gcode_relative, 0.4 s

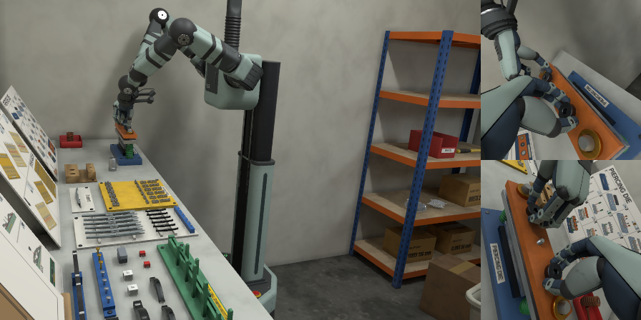R 473 -108 138, 0 0 -100, 84 54 0, 21, tips 13 20 104, 20 53 106, 5 54 105, -8 34 48. L 470 -3 138, 0 -1 -100, 5 100 -1, 21, tips 14 -23 104, 20 -56 105, 5 -57 106, -8 -36 47. Base. Camera 734 1629 470, -41 -87 -26, -91 40 8

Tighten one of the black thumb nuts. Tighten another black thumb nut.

T1 G91 G1 X0.1 Y-1.2 Z0.1 A-0.1 B0.0 C-38.0 S5.9
T1 M100 (index) 0.1 -1.2 -0.4
T2 G91 G1 X0.4 Y0.7 Z-0.3 A0.0 B-0.2 C-38.8 S6.0
